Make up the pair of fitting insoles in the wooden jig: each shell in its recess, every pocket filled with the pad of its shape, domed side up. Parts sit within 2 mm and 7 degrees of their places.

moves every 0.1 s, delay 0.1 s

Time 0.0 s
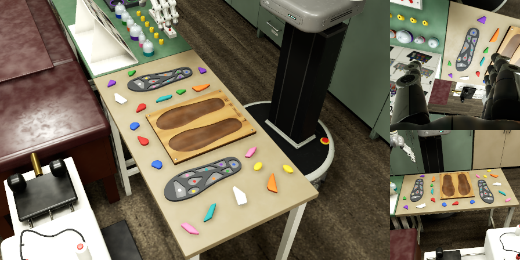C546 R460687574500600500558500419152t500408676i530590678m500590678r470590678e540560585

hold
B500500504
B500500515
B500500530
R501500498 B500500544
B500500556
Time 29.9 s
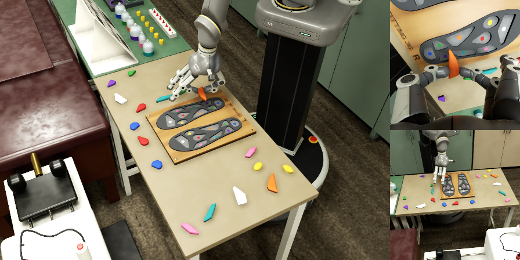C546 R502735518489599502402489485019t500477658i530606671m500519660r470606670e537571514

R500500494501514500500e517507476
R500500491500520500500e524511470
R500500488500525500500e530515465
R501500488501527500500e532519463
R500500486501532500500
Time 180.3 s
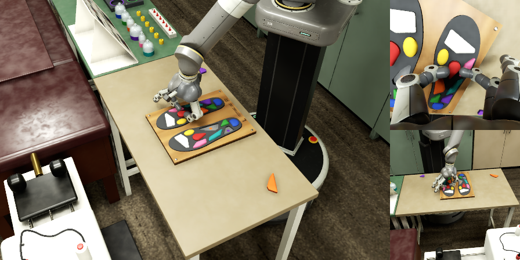C546 R486744500488599510430485569019t500476658i530606671m500519660r470605670e551596482

Rt500499500m500501500
Rt500497500m500502500
Rt500496500m500504500
R500500500t500497500i500504497m500505500r500504497
hold
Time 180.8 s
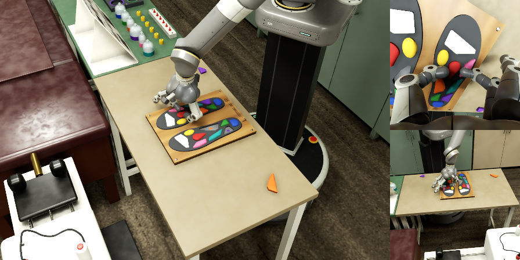C546 R485744500491599512429485569022t500475658i530606671m500521660r470605670e552599479

Rr500504498
Rt500499500i500502499
hold
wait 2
R500493500
R501485502500501500500
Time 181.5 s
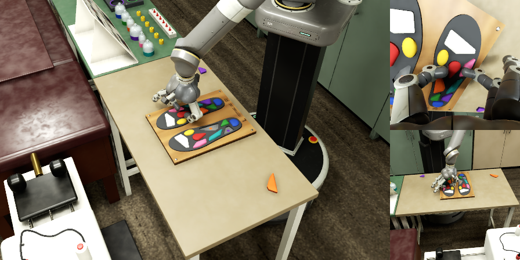C546 R485744500491599512429485569028t500473658i530610668m500525660r470610668e552599480

R503481510500506500500i500506496r500506496
R505481521500511500500i500510493r500510493
R508486533499517499500i500511492r500512491
R512493543498523499500i500509493r500509493
R514498551498528499500
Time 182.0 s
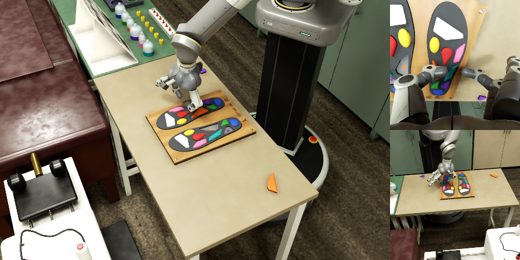C546 R488736509493599513441486580028t500473658i530619662m500525660r470619662e554592483

R515499556498530499500i500503497r500503497
R516500557498531500500
R516500558498531500500e473499515
R516500558498531500500
R516500557499530501500
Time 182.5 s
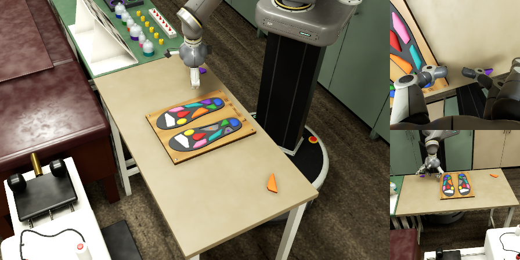C546 R496735539500600509494491599028t500473658i530624657m500525660r470624657e541589491

R514502551499526501500
R512506542499522501500
R508509530499516500500
R506511520500511500500
R503511510
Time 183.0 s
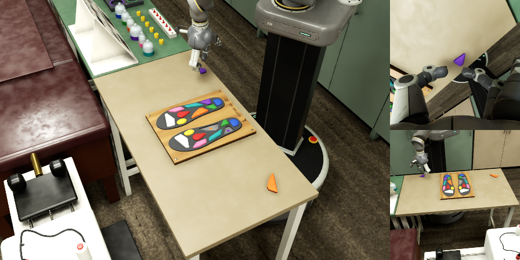C546 R503737565502600505540494591028t500473658i530624657m500525660r470624657e524592502

R501508503
R500505500500500500500
hold
R500501500
hold
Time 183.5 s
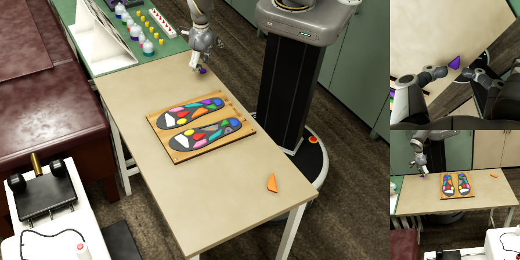C546 R504741567503600505544494589028t500473658i530624657m500525660r470624657e519596503

hold
hold
R501507500
R501513499
R499514500
R499511500
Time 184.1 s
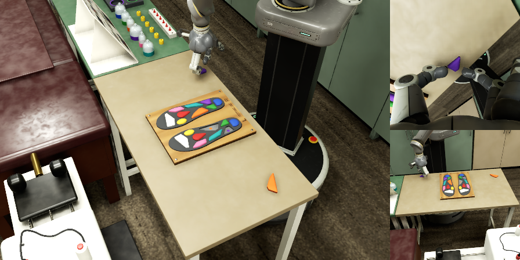C546 R504745567503600506544494590028t500473658i530624657m500525660r470624657e518599503

R500507500
R500503500
hold
hold
Rt500504500m500495500
Rt500505500
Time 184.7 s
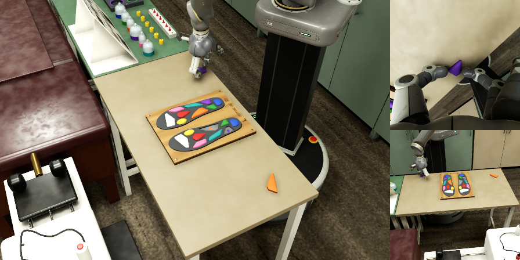C546 R504748567503600505544494590028t500473658i530624657m500525660r470624657e516602502

R500501500m500495500
Rt500504500m500495500
Rt500500499i500499501m500497499r500499501
Ri500495504m500497498r500495504
Ri500494505r500494505
R500500500i500493505r500494505
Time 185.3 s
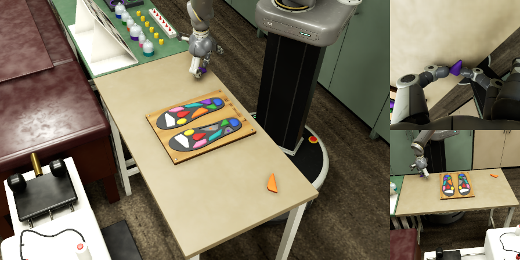C546 R504748567503600505544494590021t500475658i530623658m500520661r470623658e516602502

Ri500495504m500498499r500495504
Ri500495504r500495504
hold
R500499500i500496503r500496503
R500492500t500502499i500495503m500497499r500495503
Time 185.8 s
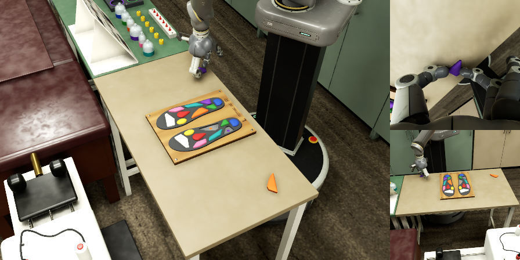C546 R504748567503600505544494590022t500475658i530615665m500520660r470615664e516602502

R501484498500499500500t500503499i500494504m500496499r500494504
R503480489500494500500i500495504r500494504
R505480478500487499500i500496503
R505483464500479499500i500496502r500497502
R504487452500473498500r500498501
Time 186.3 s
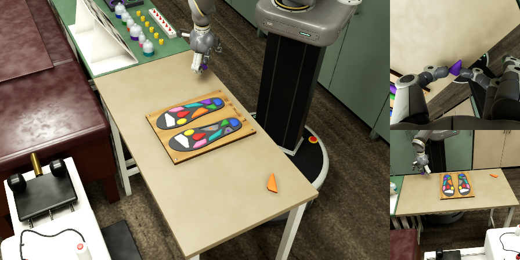C546 R505740562502600506535494594022t500475658i530609669m500520660r470608669e524593501

R509491443500468498500
R514494438500465498500
R520497438500464498500
R524499439500463498500
R522500439500464498500
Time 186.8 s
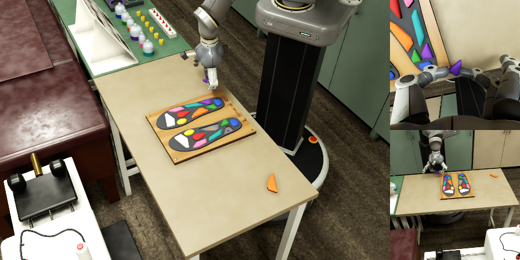C546 R511735531501600507474493596022t500475658i530605670m500520660r470606670e550583492

R518500438501464498500
R516500437501464498500
R516501438501465498500
R514502446500469499500e529507491
R512504455500474499500e521508492
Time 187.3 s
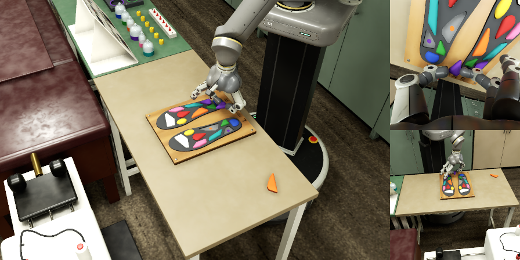C546 R522735497499599510418493557022t500475658i530605670m500520660r470606670e574582486

R508507467500481499500
R505510478500487499500
R502511490
R501510497499499500500
R499508501
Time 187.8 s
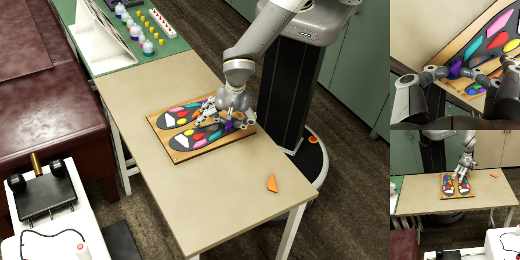C546 R526740481497599511404494527022t500475658i530605670m500520660r470606670e580587482

R500505501500500500500
R500502500
R500501500
hold
hold
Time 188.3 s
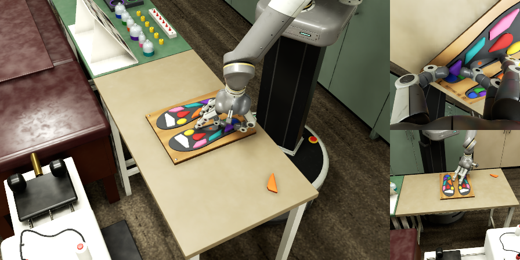C546 R526742481497599510404494527022t500475658i530605670m500520660r470606670e579589481

hold
R500503500501500501500
R500505501503500502500
R500504501503500502500
R500503500
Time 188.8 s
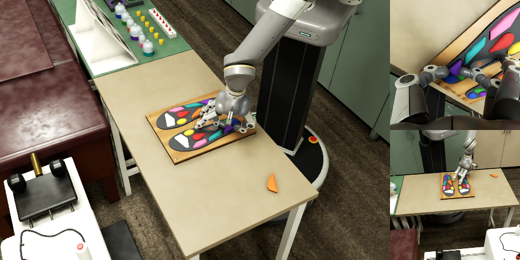C546 R526743481495599512404492526022t500475658i530605670m500520660r470606670e581591480

R499502499
R499502498499500500500
R500502499495500501500
R501502501491500502500t500502499m500497498
R500500502493500502500t500501500m500499500
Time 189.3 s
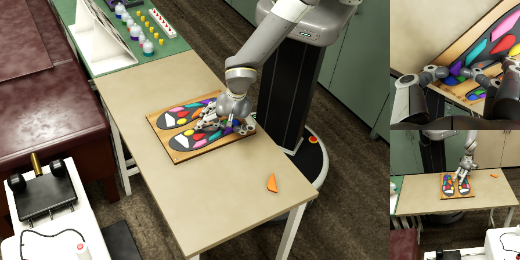C546 R526745481494599510404491527022t500475658i530606670m500520660r470606670e579590480

Rt500499500m500501500
Rt500498500m500502500
R500500500t500496500m500504500
Rt500498500i500502499m500505500r500502499
Ri500509494r500510494
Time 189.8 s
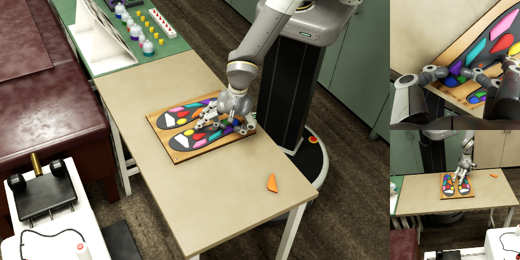C546 R526745481492600504404491527024t500474658i530606670m500521660r470606670e573586483

Ri500510494
Ri500509494r500509494
Ri500508494r500508494
Ri500507494r500507494
Ri500507495r500506495
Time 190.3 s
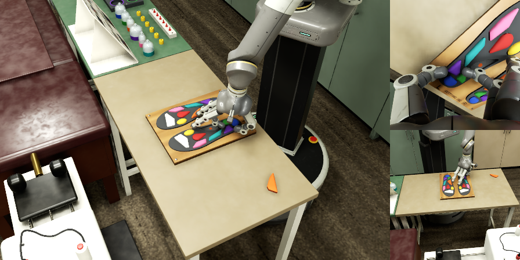C546 R526745481492600504404491527030t500472658i530617663m500525660r470617663e573586483

Ri500505496r500503497
R500499500m500499500r500505496
R500492500t500502499i500499500m500496498r500503497
R501483499t500502500i500501499m500498500r500504497
R505480492t500503499i500500501m500496498r500501499
